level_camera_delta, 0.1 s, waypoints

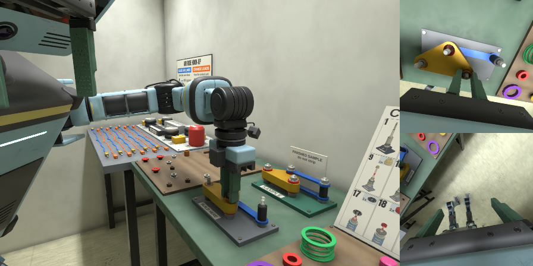R -139 7 226, 0 100 0, -10 0 -100, 110. L 67 256 505, 0 100 0, 47 0 -88, 21. Base. Camera 317, 0 22 98, 100 1 0

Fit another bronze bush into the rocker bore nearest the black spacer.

R500500500 L500502500501501500479 B500500500
